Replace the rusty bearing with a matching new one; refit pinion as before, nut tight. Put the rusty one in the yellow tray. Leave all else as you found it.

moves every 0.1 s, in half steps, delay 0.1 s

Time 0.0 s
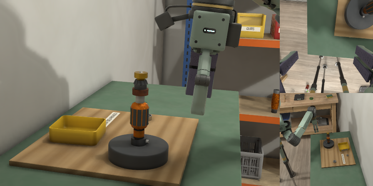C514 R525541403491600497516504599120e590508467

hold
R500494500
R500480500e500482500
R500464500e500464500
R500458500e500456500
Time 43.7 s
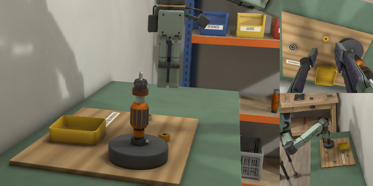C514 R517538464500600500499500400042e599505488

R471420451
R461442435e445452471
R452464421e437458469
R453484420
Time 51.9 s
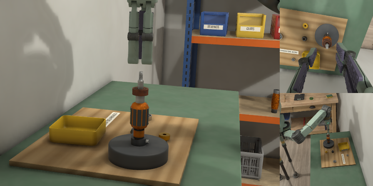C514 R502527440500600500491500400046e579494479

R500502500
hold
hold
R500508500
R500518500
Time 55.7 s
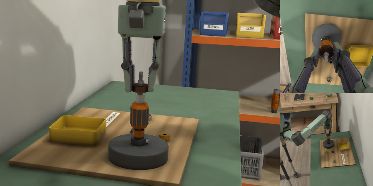C514 R502540440501600500407501536030e581495480

R500484500502610501500e504488495
R500484500502610501500e503492497
R500484500502614501500e498496499
R500484500500614500500e498498499
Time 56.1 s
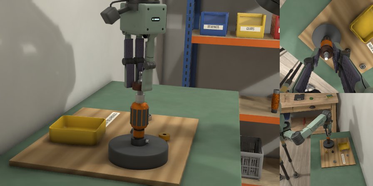C514 R502540440500600500464500593030e581495480

R500484500500610500500e498500499
R500484500500614500500e501490496
R500484500502612501500e501492496
R500484500502610501500e501490496
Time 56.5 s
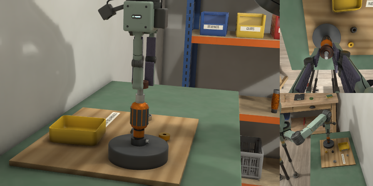C514 R502539439500600500535500594030e581495480

R500484500500612500500e497496497
R500490500500602500500e501490496
R499498502501586498500e500498497
R502498501501556498500e495510503
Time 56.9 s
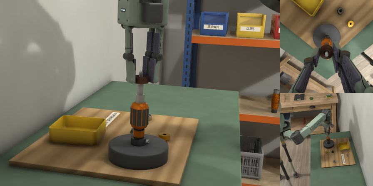C514 R502536439500600500593500536030e581493479

R500500500500526500500
R500500500
hold
hold
R500490500
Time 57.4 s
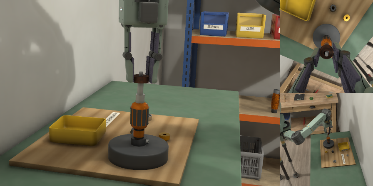C514 R502536440500600500597500525030e581494480

R500476500
R499458502
R496448505
R480456514
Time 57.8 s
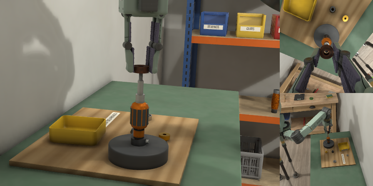C514 R502530440500600500597500525030e581492479

R462476528
R444496544
R429506555
R422514560
